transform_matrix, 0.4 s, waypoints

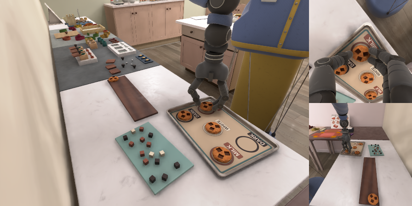R 618 -76 817, 0 0 -100, -38 93 0, 43, tips 0 -33 176, 15 32 178, -15 33 178. Camera 1164 144 1219, -60 -55 -58, -65 75 -5
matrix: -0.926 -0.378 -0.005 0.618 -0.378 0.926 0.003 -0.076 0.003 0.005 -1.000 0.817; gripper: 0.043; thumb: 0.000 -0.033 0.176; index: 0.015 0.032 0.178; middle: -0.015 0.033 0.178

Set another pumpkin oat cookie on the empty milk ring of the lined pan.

matrix: -0.923 -0.384 -0.005 0.617 -0.384 0.923 0.004 -0.076 0.003 0.006 -1.000 0.807; gripper: 0.028; thumb: 0.000 -0.026 0.174; index: 0.015 0.026 0.177; middle: -0.015 0.026 0.177
